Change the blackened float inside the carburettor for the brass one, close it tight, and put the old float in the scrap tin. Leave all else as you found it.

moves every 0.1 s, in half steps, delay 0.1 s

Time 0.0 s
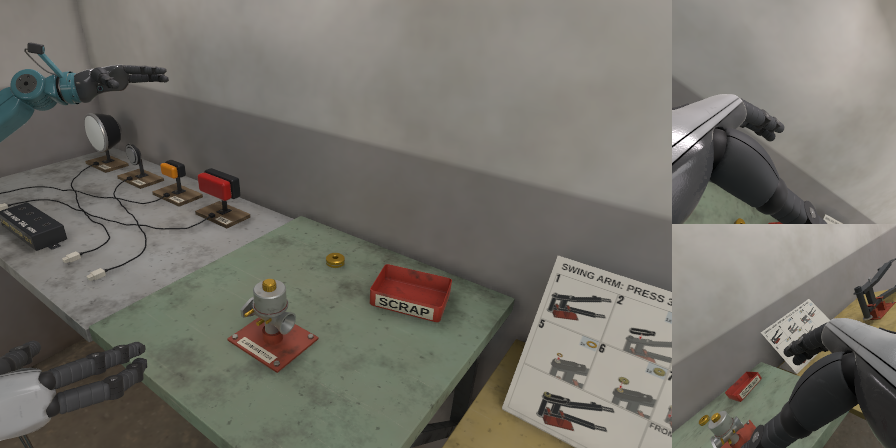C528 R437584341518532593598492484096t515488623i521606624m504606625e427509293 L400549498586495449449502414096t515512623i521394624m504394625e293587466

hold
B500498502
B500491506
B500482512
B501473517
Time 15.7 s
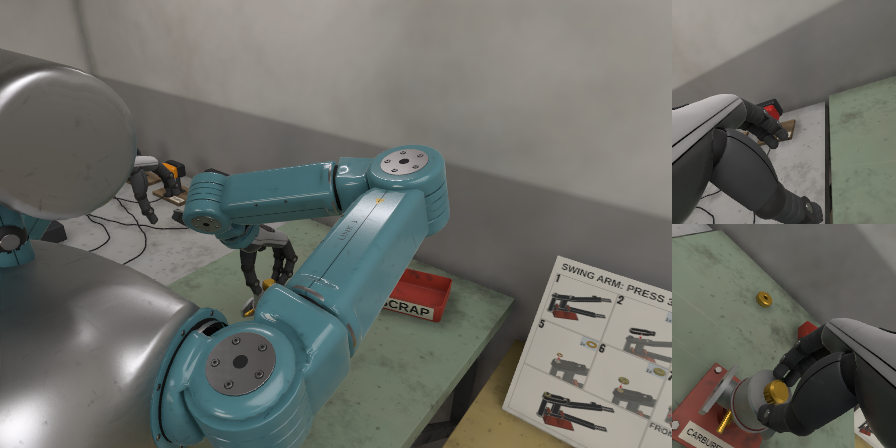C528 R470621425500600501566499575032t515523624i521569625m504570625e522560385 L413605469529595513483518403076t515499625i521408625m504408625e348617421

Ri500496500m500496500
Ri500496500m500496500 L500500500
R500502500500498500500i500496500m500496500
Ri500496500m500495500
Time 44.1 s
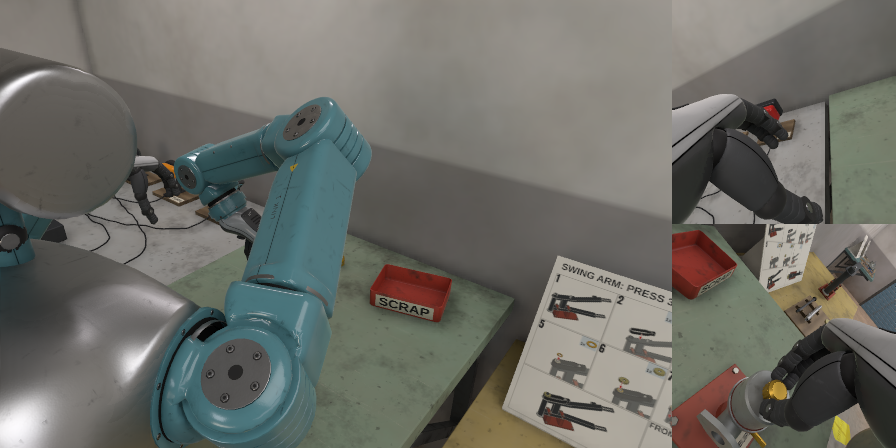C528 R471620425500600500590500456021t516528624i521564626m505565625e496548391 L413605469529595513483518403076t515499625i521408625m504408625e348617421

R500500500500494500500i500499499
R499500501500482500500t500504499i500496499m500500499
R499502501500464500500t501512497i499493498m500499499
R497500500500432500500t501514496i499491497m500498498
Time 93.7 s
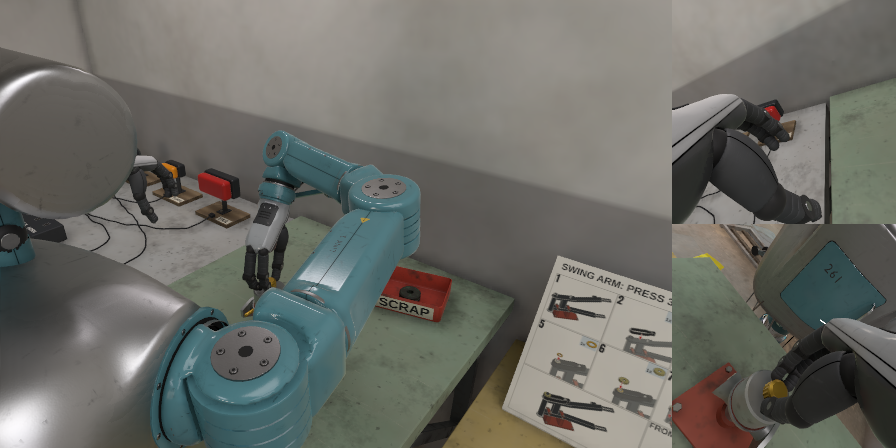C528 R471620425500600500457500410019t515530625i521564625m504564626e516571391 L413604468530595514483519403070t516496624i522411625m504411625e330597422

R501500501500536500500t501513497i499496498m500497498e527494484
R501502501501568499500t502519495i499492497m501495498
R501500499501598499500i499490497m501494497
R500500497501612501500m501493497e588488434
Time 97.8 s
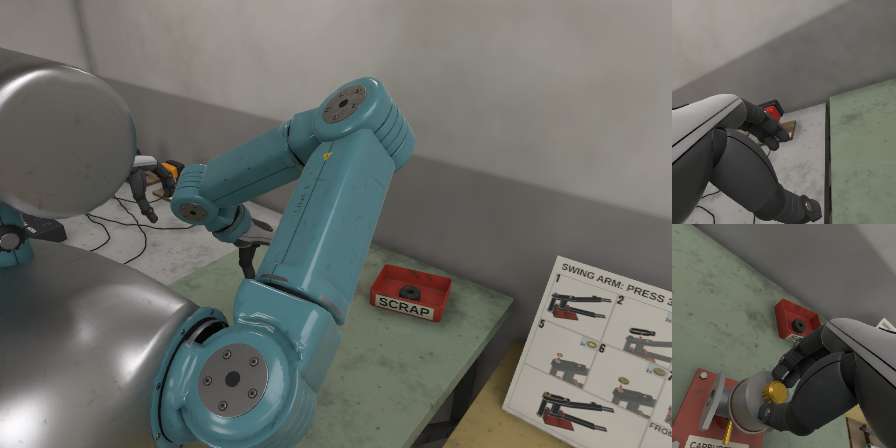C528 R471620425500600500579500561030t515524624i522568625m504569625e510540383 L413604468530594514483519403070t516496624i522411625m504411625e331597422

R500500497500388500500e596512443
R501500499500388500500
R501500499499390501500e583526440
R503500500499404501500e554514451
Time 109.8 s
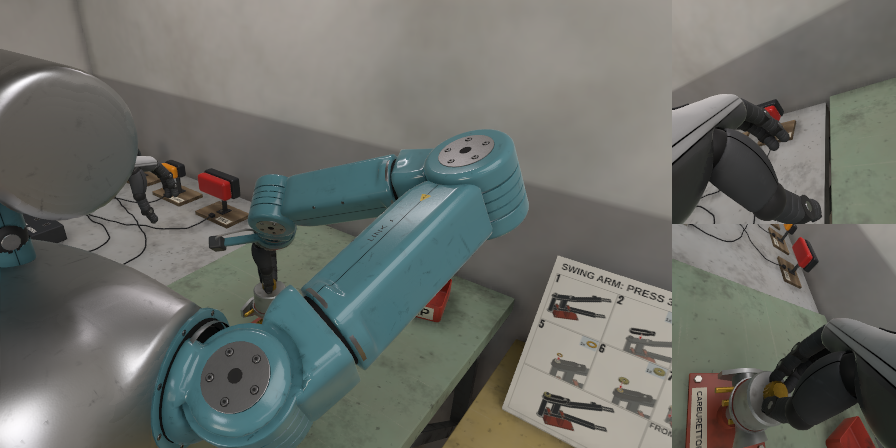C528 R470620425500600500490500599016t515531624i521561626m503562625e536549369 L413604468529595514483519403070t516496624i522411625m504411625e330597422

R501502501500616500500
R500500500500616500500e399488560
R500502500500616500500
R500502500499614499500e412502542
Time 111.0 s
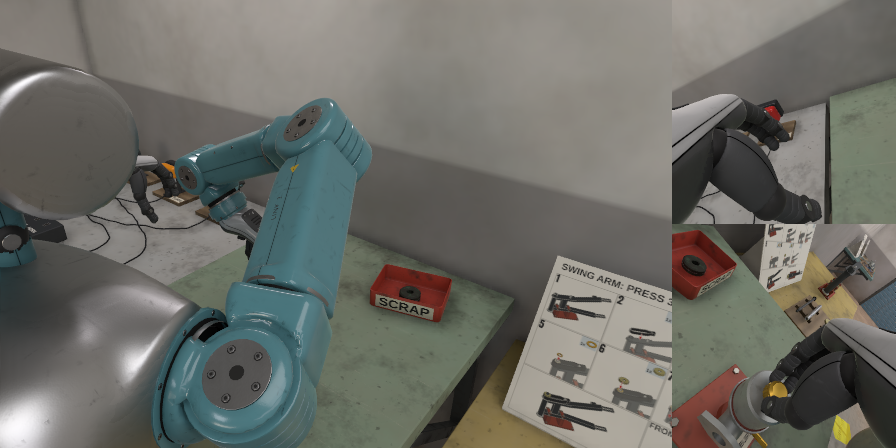C528 R471621425500600500589500455016t516531624i521561626m503562625e496548391 L413604468530595514483519403070t516496624i522411625m504411625e330597422

Rt501511497i499492497m501496498
R497500500501492501500t500502500i500498500m500499500
R497500500500478500500t500499500i500501500m500501500
R497500500499460501500t500498500i500501500m500501500
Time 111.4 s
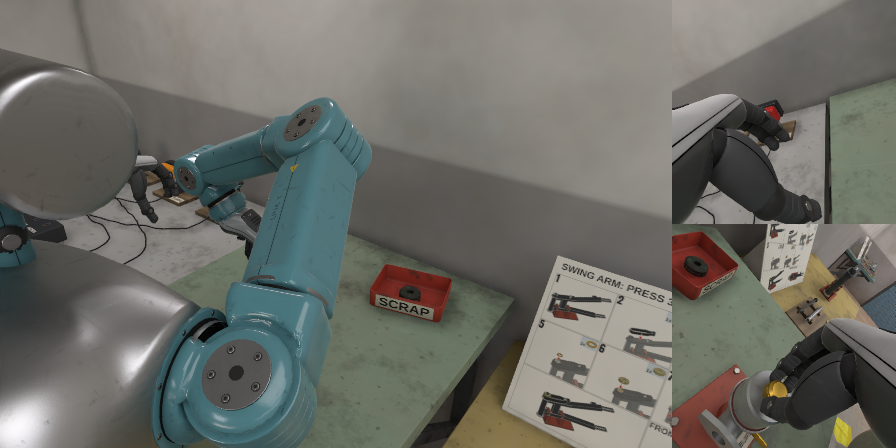C528 R471621425501600501591500458017t516530624i521563627m503562626e496548391 L413604468530595514483519403070t516496624i522411625m504411625e330597422

R497502500499430501500t500498500i500501500m500502500
R500502500501402501500t500497500i500501500m500502500
R500500500501388501500t499494500i500508499m500506500e548468470
R499500499500386500500
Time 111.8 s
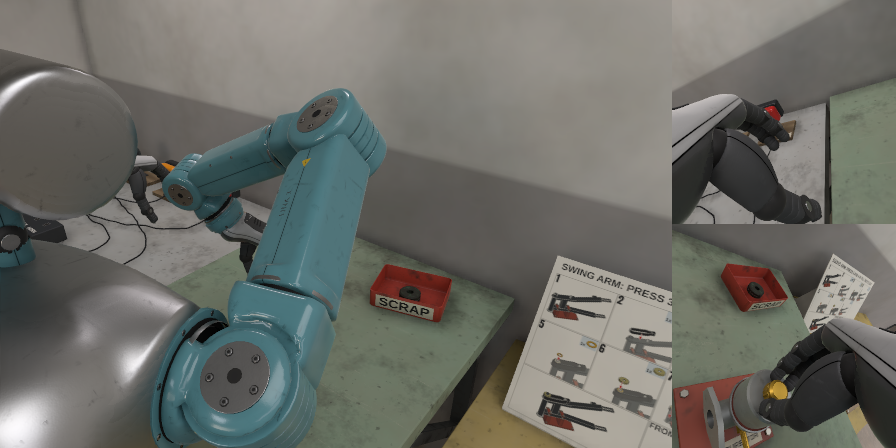C528 R471621425500600501599500513022t516527624i521565627m503565626e500545389 L413604468530594514483519403070t516496624i522411625m504411625e330597422

R499500499500386500500t499498500i499507499
R499500499500386500500i500501500e582492455
R500500497500386500500i500498500m501500500
R500500497500386500500e597512442
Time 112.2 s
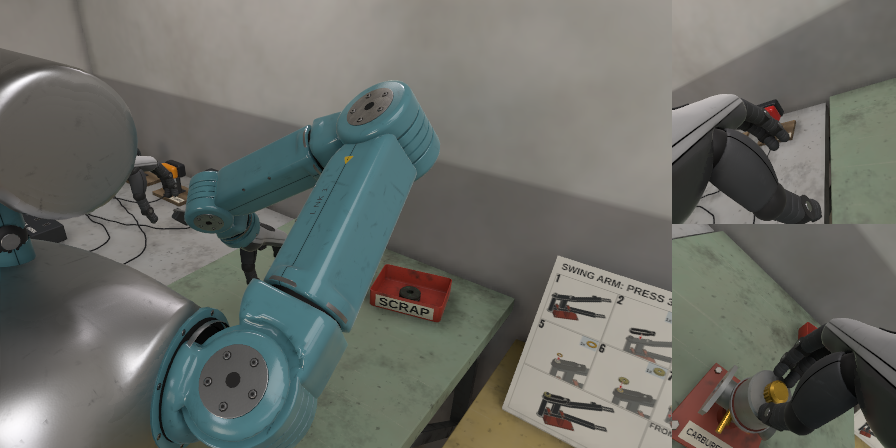C528 R470621425500600500557500582032t515524624i521572626m503570626e514541381 L413604468530595514483519403070t516496624i522411625m504411625e330597422

R503500497500388500500
R504500498500390500500e581522438
R503500500499404501500e555512450
R501500501499422501500
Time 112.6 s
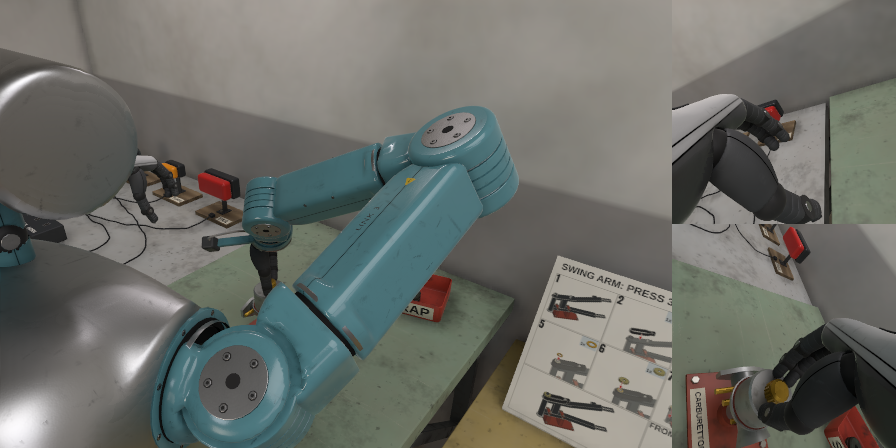C528 R470621424501600500479500598030t515524624i521570626m504569626e533544368 L413604468530594514483519403070t516496624i522411625m504411625e330597422

R501500501499430501500
R503500503500434500500
R503500503501434501500e531556498
R501500501500434500500e532582509
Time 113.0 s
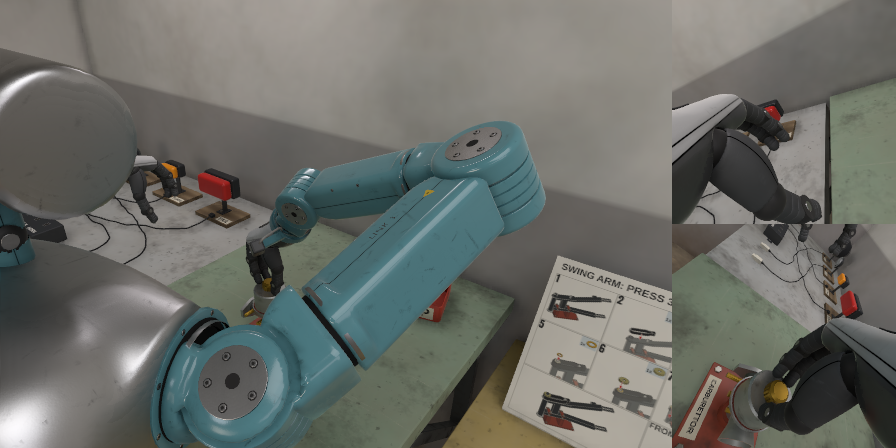C528 R470621424501600500434500575030t515524624i521570626m504569626e538546363 L413604468530595514483519403070t516496624i522411625m504411625e330597422

R504502501500432500500
R503500500500422500500
R501500499500412500500
R500500500500400500500e466542553
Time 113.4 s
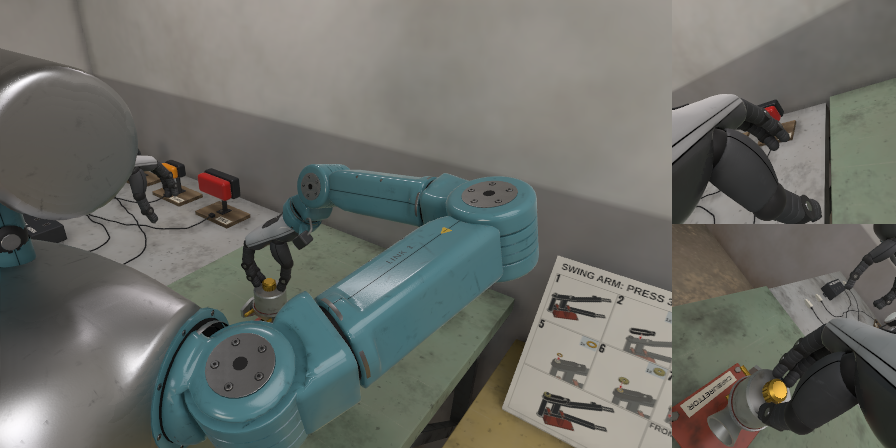C528 R471621424500600500405500532030t515524624i521570626m504569626e543562366 L413604468530595514483519403070t516496624i522411625m504411625e330597422

R501500501500392500500
R499500501501386499500
R499502501501384499500e419518573
R500502503500384497500
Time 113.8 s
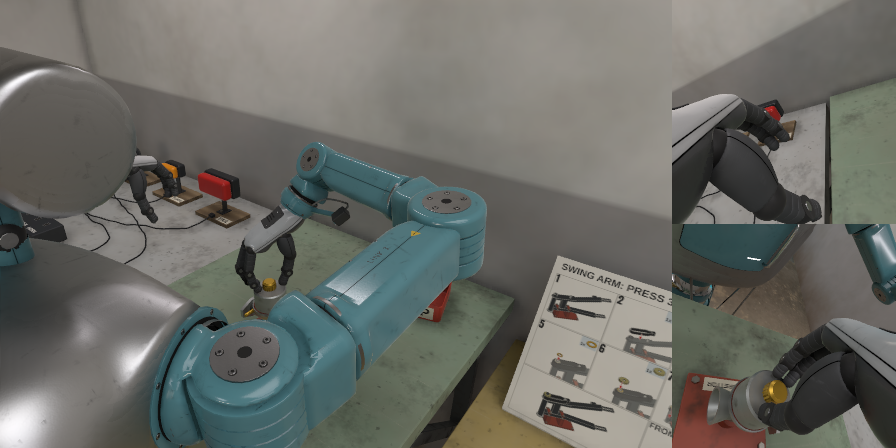C528 R471621425499600501410500456030t515524624i521570626m504569626e534570379 L413604468529595514484519403070t516496624i522411625m504411625e330597422

R500500503500386497500e407500560
R499500501500418497500
R501500501501462496500
hold
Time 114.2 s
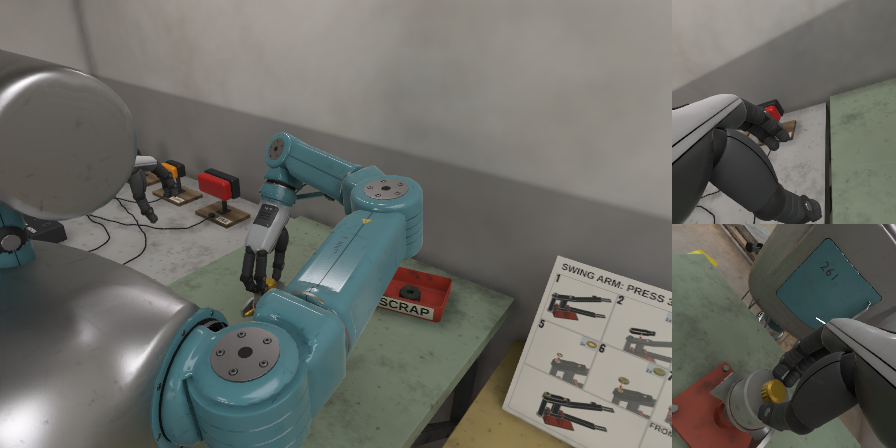C528 R471621425499600500458499409030t515524624i521570626m504569626e517572391 L412604468530595514484519403070t516496624i522411625m504411625e331597423

hold
hold
R497500500t500504500i500495500m500495500
R499500501500502500500t500505500i500494500m500494500
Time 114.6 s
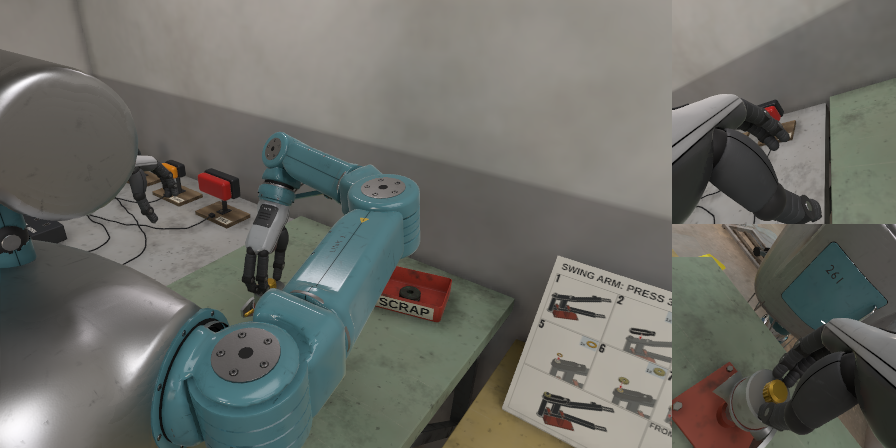C528 R471621425500600500459500409030t515524624i521569626m504569626e516571391 L413604468530595514483519403070t516496624i522411625m504411625e331597423

R500500500500504500500t500505500i500494500m500494500
Rt500505500i500494500m500494500
R500500500500502500500t500504500i500499500m500494500
R499500501500506500500t500503499i500496499m500498499
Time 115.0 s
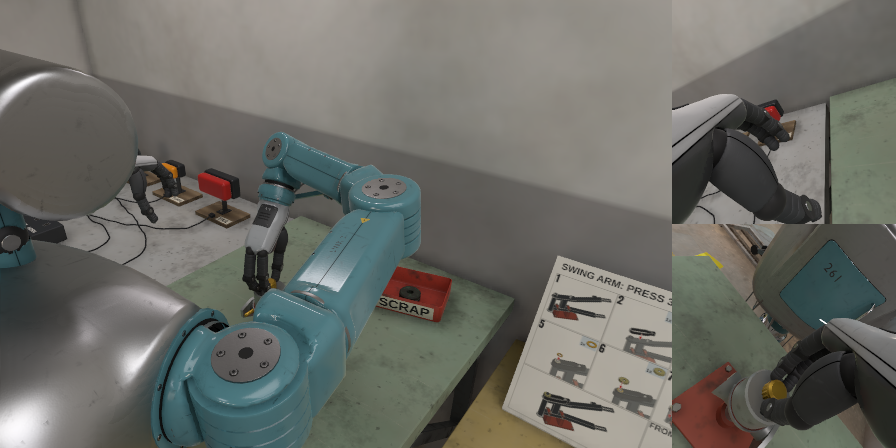C528 R471621425500600500457500410019t515529625i521564626m504563626e516571391 L413604468530595514483519403070t516496624i522411625m504411625e330597423

R501502501500520500500t501510497i499493497m500497498
R500502500500536500500t501512496i499490497m500497497
R500500500500568500500e552494468
R500500500500596500500m500496498
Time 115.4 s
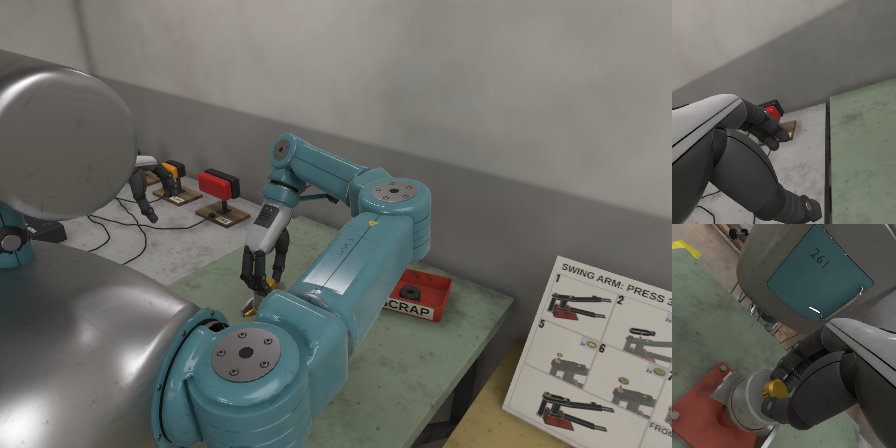C528 R471621425501600500440501420017t515530624i521563625m504562625e519572389 L413604468530595514483519403070t516496624i522411625m504411625e330597423

R499500499500612500500m500497499e584484435
R499500499501614501500t502512497i499490497m500496499
R500500500501614501500t502515496i499489497
R500500500501612501500t502516495i499489496e555462431
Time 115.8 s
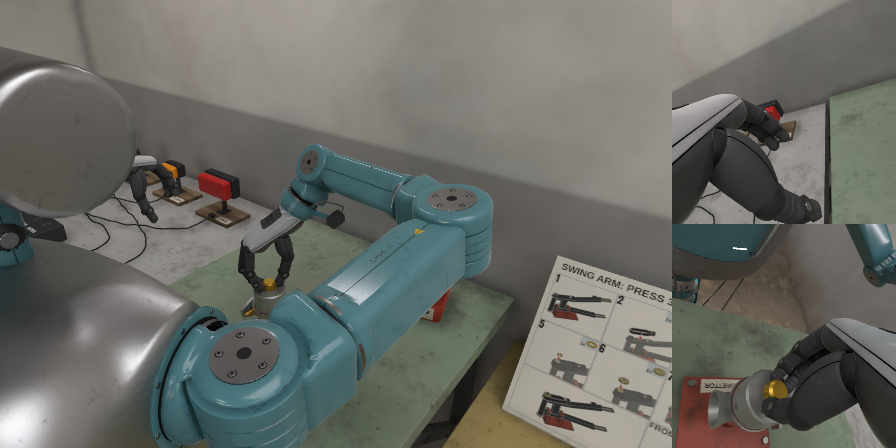C528 R471621425501600500401501487017t515530624i521563625m504561625e535569377 L413604468530594514483519403070t516496624i522411625m504411625e330597422

R497500500501602501500m501496498e529436446
R499500501501588501500t502515495
R499500501501580501500e494424471
R500500500501574501500
